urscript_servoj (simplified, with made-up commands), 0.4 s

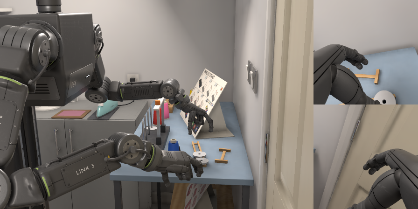R joints -9 41 -25 129 20 -41 38, 411 -112 1034, 21 42 -88, 92 22 32, 68, tips 12 -1 105, 20 80 105, 5 80 105, -8 34 55, -18 33 50. L joints -15 42 8 110 37 -54 40, 451 373 993, 14 -32 -94, -91 -40 0, 72, tips 12 3 104, 20 -81 105, 6 -82 105, -8 -34 55, -18 -33 50. Torso joints 914. Base. Camera 465 -953 1449, -13 96 -25, 99 13 -3
right: servoj([-0.1486, 0.7142, -0.4359, 2.2566, 0.3474, -0.7118, 0.6550])
right: rq_move(39)
right: set_thumb([0.012, -0.001, 0.105])
right: set_index([0.020, 0.080, 0.105])
right: set_middle([0.005, 0.080, 0.105])
right: set_ring([-0.008, 0.034, 0.055])
right: set_little([-0.018, 0.033, 0.050])
left: servoj([-0.2621, 0.7366, 0.1405, 1.9219, 0.6504, -0.9413, 0.6979])
left: rq_move(26)
left: set_thumb([0.012, 0.003, 0.104])
left: set_index([0.020, -0.081, 0.105])
left: set_middle([0.006, -0.082, 0.105])
left: set_ring([-0.008, -0.034, 0.055])
left: set_little([-0.018, -0.033, 0.050])
set_torso([0.914])
set_base([0.000, 0.000, 0.0000])

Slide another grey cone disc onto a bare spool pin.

right: set_middle([0.005, 0.081, 0.105])
right: set_little([-0.017, 0.033, 0.050])
left: servoj([-0.1917, 0.4622, 0.2734, 1.8040, 0.5880, -0.9669, 0.3879])
left: rq_move(25)
left: set_little([-0.018, -0.033, 0.049])
set_base([0.000, 0.000, 0.0001])
